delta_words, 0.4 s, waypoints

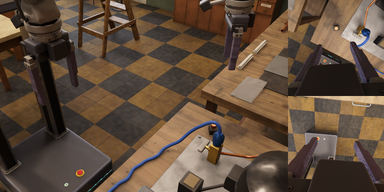R -196 370 499, 0 100 0, -62 0 -78, 80. L 243 370 651, 5 100 0, -6 0 -100, 60. Camera 659, 0 61 79, 100 -1 0

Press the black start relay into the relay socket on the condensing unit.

R right 0 L right 0 tipaway 0 close 3
